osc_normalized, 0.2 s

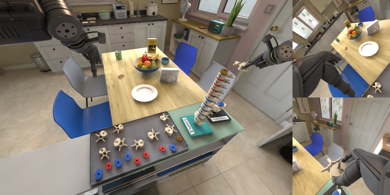R 576 -569 381, 48 28 -83, 50 -87 -1, 27, tips 11 12 104, 12 65 105, 5 38 53, -8 36 47, -18 35 43. L 555 119 435, 0 0 -100, -100 0 0, 81, tips 13 10 103, 18 -89 104, 3 -90 105, -11 -90 102, -24 -88 86. Base. Head -8 44. Camera 135 -13 662, 71 -10 -70, -14 -99 0

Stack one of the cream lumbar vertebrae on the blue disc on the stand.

[0.001, 0.001, -0.283, 0.000, 0.000, 0.000, 0.70, 0.000, 0.000, 0.000, 0.000, 0.000, 0.000, 0.000, 0.000, 0.000, 0.000, 0.000, 0.000, 0.000, 0.000, 0.000, 0.000, 0.000, 0.000, 0.000, 0.000, 0.000, -1.00, 0.000, 0.000, 0.000, 0.000, 0.000, 0.000, 0.000, 0.000, 0.000, 0.000, 0.000, 0.000, 0.000, 0.000, 0.000, 0.000, 0.000, 0.000, 0.000, 0.000]
